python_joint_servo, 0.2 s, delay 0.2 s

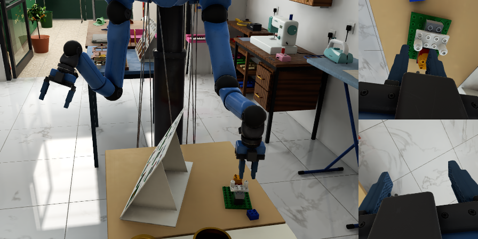R joints 30 5 140 0 -112 -30, 429 -417 270, 47 -27 -84, -7 -96 27, 94. L joints 13 43 56 0 -99 -10, 658 349 122, 0 0 -100, 5 -100 0, 31. Torso joints 633. Base. Camera 1767 166 825, -91 -5 -41, -7 100 2
right.servo_j([0.527, 0.090, 2.441, 0.004, -1.960, -0.528])
right.gripper.move(0.094)
left.servo_j([0.226, 0.743, 0.978, 0.000, -1.719, -0.176])
left.gripper.move(0.031)
torso.move(0.633)
base.move(0.000, 0.000, 0.000)

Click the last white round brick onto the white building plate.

left.servo_j([0.227, 0.778, 1.109, 0.002, -1.890, -0.176])
left.gripper.move(0.070)
